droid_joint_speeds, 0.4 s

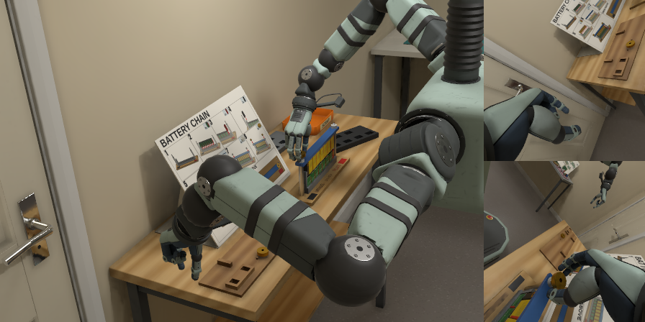R joints 132 24 1 100 -24 -36 -93, 473 -193 939, 2 0 -100, 1 100 0, 34, tips 12 16 105, 20 63 105, 5 63 105, -8 34 55. L joints 150 98 50 112 74 -3 -93, 413 418 993, 0 0 -100, -94 35 1, 16, tips 13 -19 105, 13 -60 105, 5 -36 62, -9 -34 55. Torso joints 745. Base. Camera -142 1116 1623, 47 -77 -43, -87 -49 -7

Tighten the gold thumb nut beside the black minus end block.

[-0.43, -0.53, -0.04, -0.89, -0.53, -1.36, -1.05, 0.57, 0.000, 0.000, 0.000, 0.000, 0.000, 0.000, 0.000, 0.000, 0.000, 0.000, 0.000, 0.000, 0.00, 0.01, 0.01, 0.00, 0.01, 0.00, 0.00, 0.79, 0.000, 0.000, 0.000, 0.000, 0.000, 0.000, 0.000, 0.000, 0.000, 0.000, 0.000, 0.000, 0.000, 0.000, 0.000, 0.000]
